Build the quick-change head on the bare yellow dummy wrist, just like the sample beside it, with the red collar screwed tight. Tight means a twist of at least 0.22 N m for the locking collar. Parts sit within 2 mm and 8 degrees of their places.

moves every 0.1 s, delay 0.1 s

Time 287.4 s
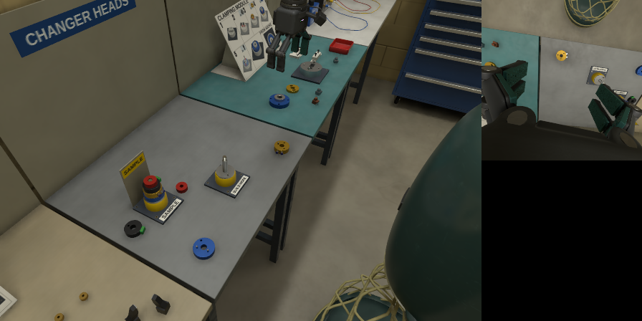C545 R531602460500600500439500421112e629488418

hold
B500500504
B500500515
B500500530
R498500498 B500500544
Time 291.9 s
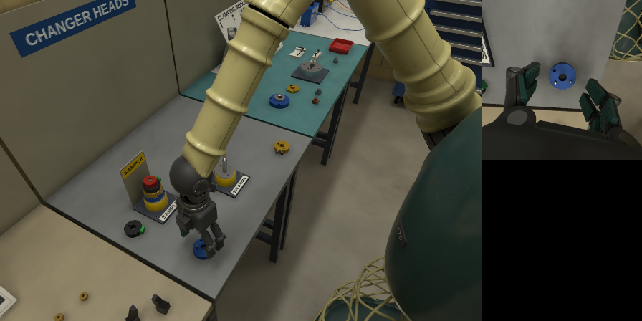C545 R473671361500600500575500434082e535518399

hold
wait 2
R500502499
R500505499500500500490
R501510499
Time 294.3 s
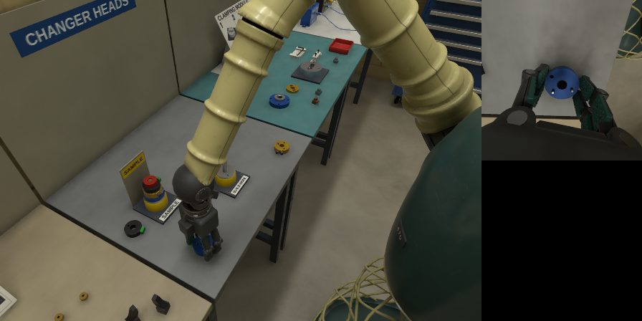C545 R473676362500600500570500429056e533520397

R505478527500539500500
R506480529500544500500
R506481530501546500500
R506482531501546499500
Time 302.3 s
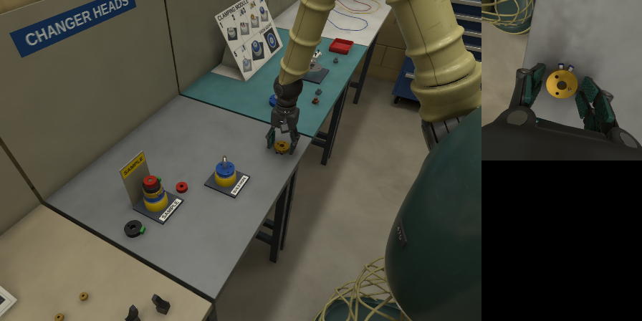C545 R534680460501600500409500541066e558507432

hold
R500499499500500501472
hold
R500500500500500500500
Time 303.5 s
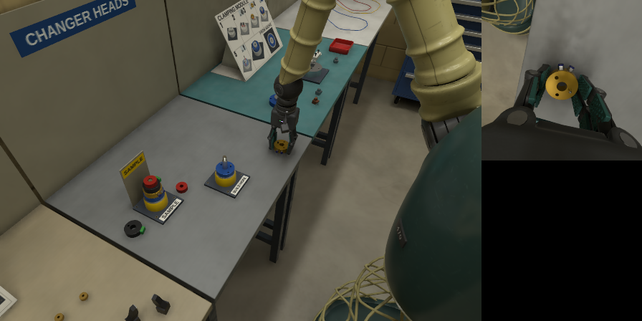C545 R533679460500600500408500540051e559506432

R476471480500478500500e514485474
R469471475500473500500e514487475
R465471472500470500500e514489480
R464472472500468500500
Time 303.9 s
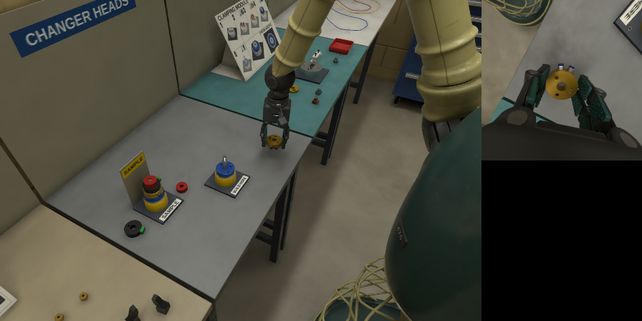C545 R524666452500600501401500511051e565500421

R464472472499468500500
R463473471499468500500
R462476470499467500500
R461481469499467500500
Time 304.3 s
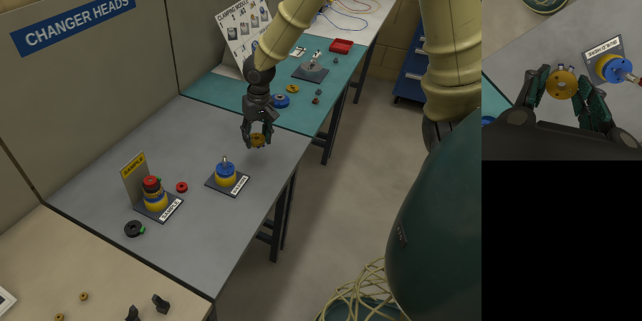C545 R508654440500600501407500464051e570497415

R461488470499469500500
R463494471499472501500
R471499477499478501500
R480502484499484501500
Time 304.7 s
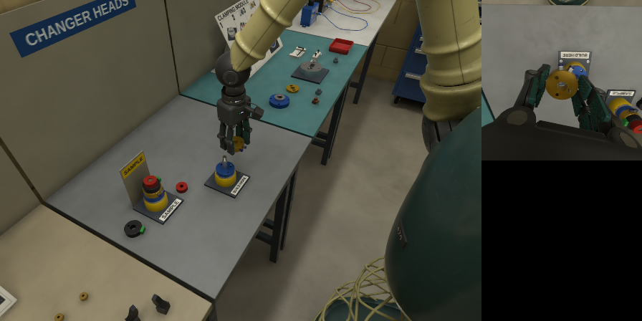C545 R492649427500600501433501426051e567498416

R489505490499491501500
R495506496500496500500
R499505499500499500500
R500503499
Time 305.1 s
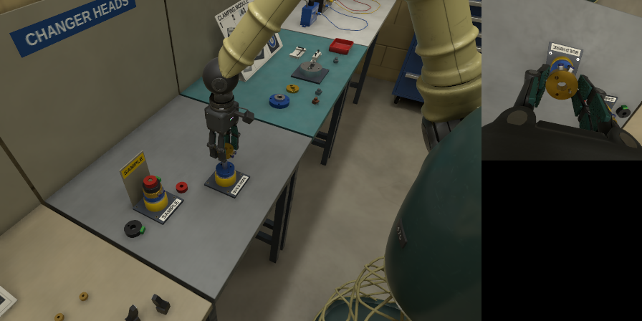C545 R486650422500600500446500416051e563501418

hold
hold
R501499501
hold
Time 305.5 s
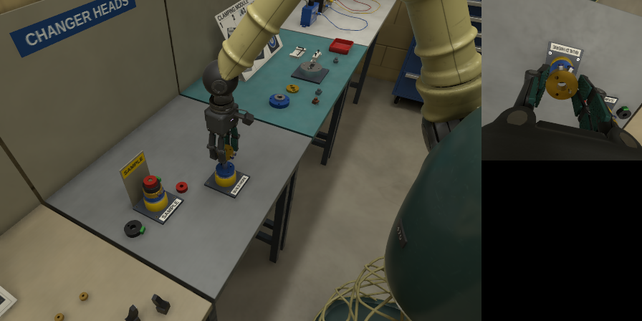C545 R486651422500600500446500416051e562501418

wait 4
R500500499
hold
R500499499
Re501500503
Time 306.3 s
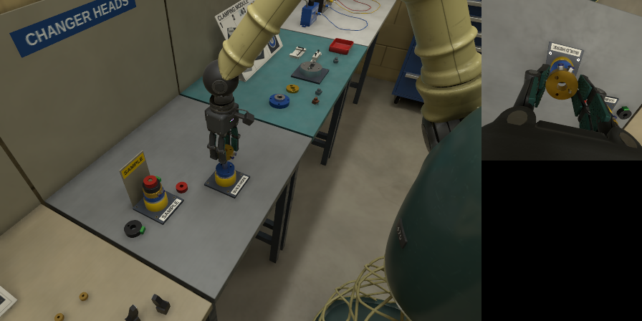C545 R486651422500600500446500416051e562501418

R500499499
hold
hold
R500500500
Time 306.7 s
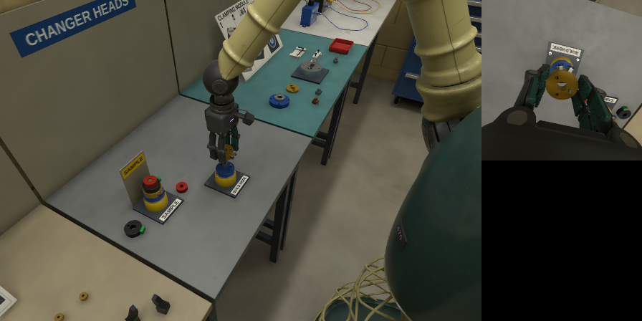C545 R486651422499600500446500416051e563501419

R500501500
R500504500500501500500
R499507500
R499511500
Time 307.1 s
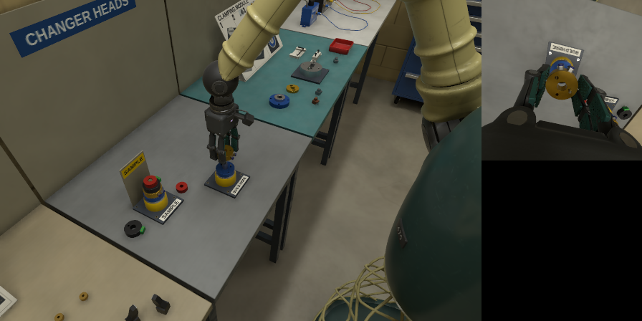C545 R486652422500600500445500416051e562501419

R500514500
R501516499
R500516499
R500514499
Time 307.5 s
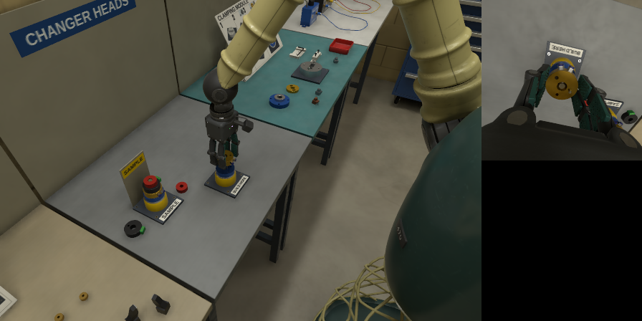C545 R486658422500600500445500416051e557504419

R500513500
R500510499
R500508499
R500505499
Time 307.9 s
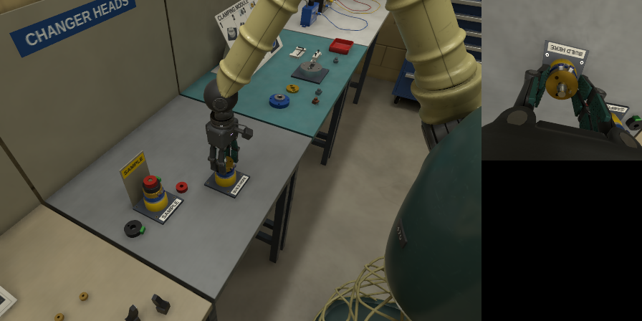C545 R485664422500600500445500416051e553507419

R500502499
R500501499
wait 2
R500500499500500500522
R500498499
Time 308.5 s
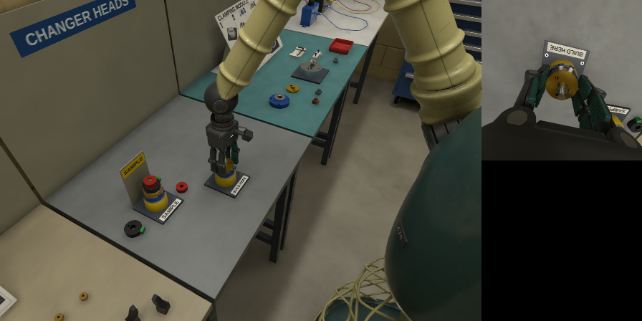C545 R485665422500600500445500416051e552507419

R500493499
R500487499
R499477499
R495470496500499500500
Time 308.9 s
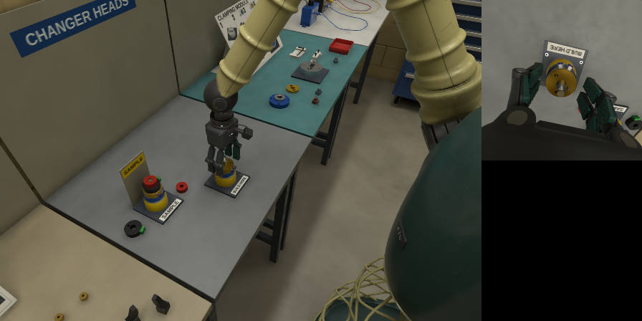C545 R485662422500600500445500416073e554506419

R486470489500498500500
R477477482500498500500e502498493
R467487475500497500500e488505490
R460496470500497500500e477511485
